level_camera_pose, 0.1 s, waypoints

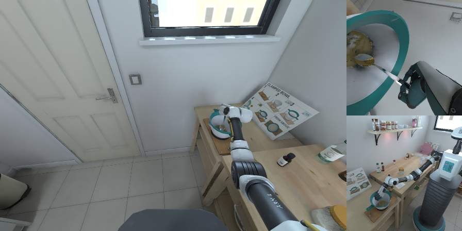R 384 533 647, 53 46 71, -84 19 50, 4, tips 18 32 107, 18 58 108, 7 44 65, -10 42 57, -22 41 52. Base. Head 0 41. Camera 719, 0 66 75, 100 0 0
R596633412553546571416519550004t500500500i500500500m500500500r500500500l500500500 B500500500 E500500

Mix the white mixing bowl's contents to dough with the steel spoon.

R599633409553548570416520550000t500503498i501495497r500499500l501499501 E497500
